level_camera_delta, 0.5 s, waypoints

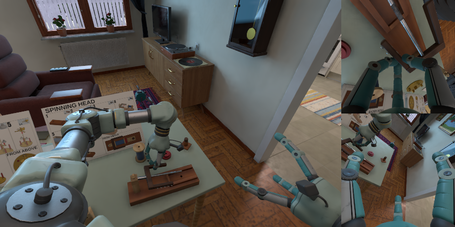R 240 353 242, -34 27 90, 91 -15 39, 142, tips 0 -82 147, 71 41 147, -71 41 147. L -70 595 424, -22 93 -31, 24 -26 -94, 7, tips 0 17 146, 3 -6 145, -8 -6 143. Base. Head 38 37. Camera 1449, 0 60 80, 100 0 0

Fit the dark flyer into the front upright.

R500500500500500500500 L494485498506500483493t500484492i485515487m513508491 B500500500
